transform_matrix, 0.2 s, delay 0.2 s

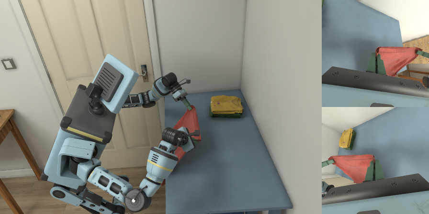R 630 -142 217, 52 51 -69, 30 -86 -41, 2. L 627 154 216, 51 -51 -69, -31 -86 41, 3. Base. Camera 560 -1155 1157, -6 82 -57, 99 0 -11
right matrix: 0.801 0.296 0.521 0.630 -0.012 -0.861 0.508 -0.142 0.599 -0.413 -0.686 0.217; gripper: 0.002
left matrix: 0.800 -0.308 0.514 0.627 0.000 -0.857 -0.515 0.154 0.600 0.412 -0.686 0.216; gripper: 0.003
base: 0.000 0.000 0.000

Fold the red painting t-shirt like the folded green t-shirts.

right matrix: 0.822 0.271 0.501 0.658 -0.013 -0.870 0.492 -0.142 0.570 -0.411 -0.712 0.189; gripper: 0.000
left matrix: 0.822 -0.289 0.490 0.655 -0.006 -0.866 -0.500 0.154 0.569 0.408 -0.714 0.187; gripper: 0.000
